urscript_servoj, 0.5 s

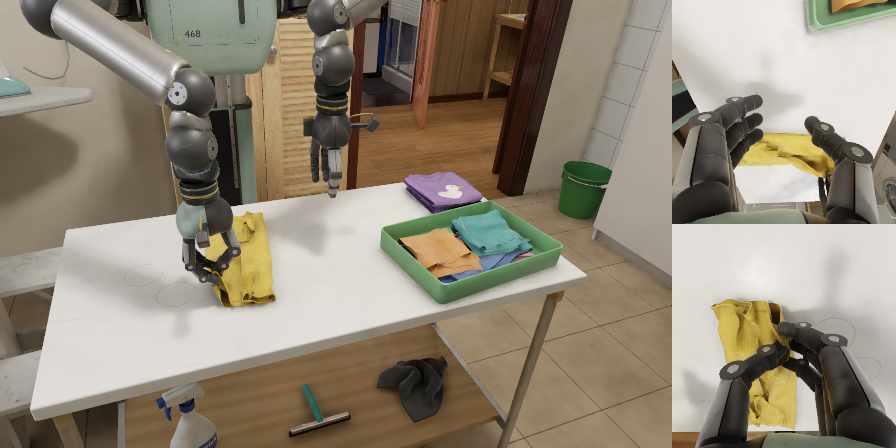R joints 95 13 -118 66 -64 16 -121, 642 -109 858, 2 5 -100, -7 -100 -5, 0, tips 0 -5 143, 23 2 144, 0 12 148, -23 1 144. L joints 109 28 -116 101 -70 14 -28, 533 146 946, 0 -1 -100, 99 -16 0, 48, tips 0 34 145, 23 -33 147, 0 -33 147, -23 -32 147. Torso joints 733. Base. Camera 1362 -164 1374, -80 32 -51, 35 94 3
servoj([1.6645, 0.2268, -2.0679, 1.1435, -1.1124, 0.2856, -2.1060]) # right
rq_move(255) # right
set_thumb([0.000, -0.005, 0.143]) # right
set_index([0.023, 0.002, 0.144]) # right
set_middle([0.000, 0.012, 0.148]) # right
set_ring([-0.023, 0.001, 0.144]) # right
servoj([1.9056, 0.4904, -2.0214, 1.7584, -1.2285, 0.2367, -0.4903]) # left
rq_move(157) # left
set_thumb([0.000, 0.034, 0.145]) # left
set_index([0.023, -0.033, 0.147]) # left
set_middle([0.000, -0.033, 0.147]) # left
set_ring([-0.023, -0.032, 0.147]) # left
set_torso([0.733])
set_base([0.000, 0.000, 0.0000])

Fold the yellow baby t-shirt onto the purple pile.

servoj([1.6017, 0.2520, -1.9630, 1.1497, -1.0786, 0.2033, -1.8336]) # right
set_thumb([0.000, 0.002, 0.140]) # right
set_middle([0.000, 0.002, 0.144]) # right
set_ring([-0.023, 0.000, 0.144]) # right
rq_move(156) # left
